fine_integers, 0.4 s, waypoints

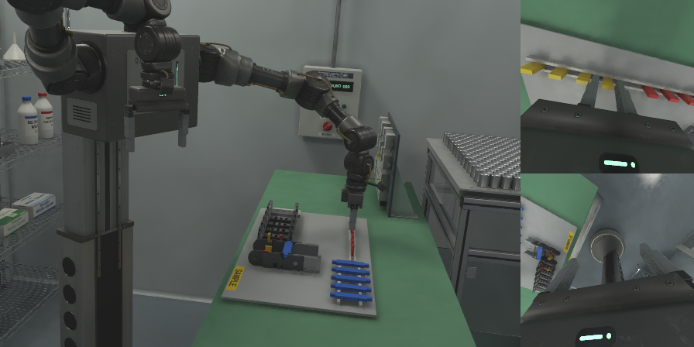R 390 -260 408, 1 0 -100, -33 -94 0, 110. L 495 546 40, 0 0 -100, 45 -89 0, 30. Base. Camera 1267 -1162 687, -54 80 -26, 82 57 6
39019,-25998,40835,-30930,5302,-71,11000,49517,54617,4033,-30542,-7268,23,2968,0,0,0

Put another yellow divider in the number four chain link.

39031,-26007,40822,-30930,5301,-66,11000,49529,54626,4012,-30540,-7270,0,0,2,2,-1
